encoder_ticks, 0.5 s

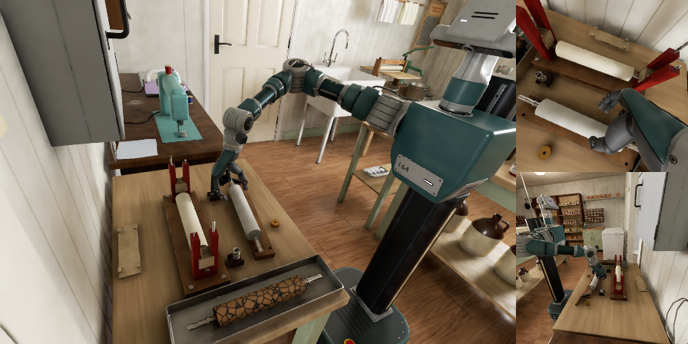R joints 107 65 -122 100 -83 55 -134, 515 -256 834, -37 32 -87, 90 -10 -42, 57, tips 15 11 124, 24 83 125, 6 83 125, -10 40 66, -22 39 60. Torso joints 599. Base. Camera 765 343 1339, -40 -74 -55, -90 42 10
3268,2785,665,3182,1102,2673,526,57,15,11,124,24,83,125,6,83,125,-10,40,66,-22,39,60,599,0,0,2048

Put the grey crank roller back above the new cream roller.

3208,2783,646,3228,1028,2600,584,46,15,16,124,24,78,125,6,78,125,-10,40,66,-21,39,60,599,0,0,2048
